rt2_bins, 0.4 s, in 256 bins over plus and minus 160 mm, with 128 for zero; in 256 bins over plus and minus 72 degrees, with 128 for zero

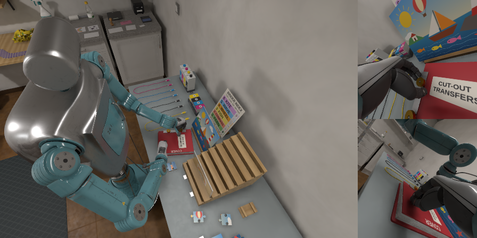R 324 54 38, 12 50 -86, 19 84 51, 0, tips 15 47 122, 24 52 126, 6 49 125. L 434 166 44, 0 0 -100, -67 -74 0, 34, tips 15 -23 124, 23 -73 125, 7 -71 125. Base. Camera 362 -462 1020, 6 59 -80, 100 -8 1

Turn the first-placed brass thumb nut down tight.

0 128 128 128 128 128 128 255 128 128 128 128 128 128 128 128 128 128 128 128 128 128 128 175 128 126 128 128 132 129 128 130 128 128 128 128
